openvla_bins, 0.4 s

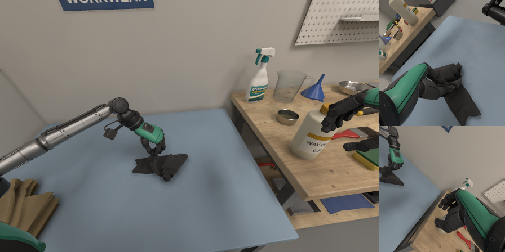R 299 19 286, -7 59 80, -35 -77 54, 30, tips 15 24 124, 21 69 125, 4 69 125, -13 70 122, -28 72 109. L -137 108 565, -7 78 63, -100 -10 0, 0, tips 15 -40 125, 23 -52 126, 4 -52 125, -13 -47 122, -27 -49 109. Base. Head 14 33. Camera 1316, -3 -77 -63

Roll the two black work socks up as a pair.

128 128 128 128 128 128 80 128 128 128 128 128 128 128 128 128 128 128 128 128 128 128 146 123 122 134 120 157 0 128 128 128 128 128 128 128 128 128 128 128 128 128 128 128 128 128 128 128 128
